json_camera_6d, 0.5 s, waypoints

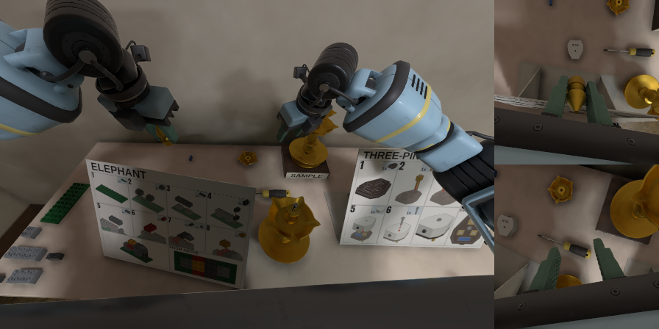R 115 -85 519, -16 37 91, 89 -34 30, 46. L -179 -63 412, 7 44 90, 97 19 -17, 25. Base. Head -3 49. Camera 598, 0 -66 -75
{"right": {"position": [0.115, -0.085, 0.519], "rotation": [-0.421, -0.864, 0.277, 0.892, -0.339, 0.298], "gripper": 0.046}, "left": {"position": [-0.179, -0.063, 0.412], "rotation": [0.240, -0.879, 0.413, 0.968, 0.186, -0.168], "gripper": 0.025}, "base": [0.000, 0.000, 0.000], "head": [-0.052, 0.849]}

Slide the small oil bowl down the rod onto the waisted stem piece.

{"right": {"position": [0.115, -0.084, 0.518], "rotation": [-0.421, -0.864, 0.277, 0.892, -0.339, 0.298], "gripper": 0.046}, "left": {"position": [-0.179, -0.063, 0.411], "rotation": [0.240, -0.879, 0.412, 0.968, 0.185, -0.169], "gripper": 0.000}, "base": [0.001, -0.010, 0.002], "head": [-0.055, 0.849]}
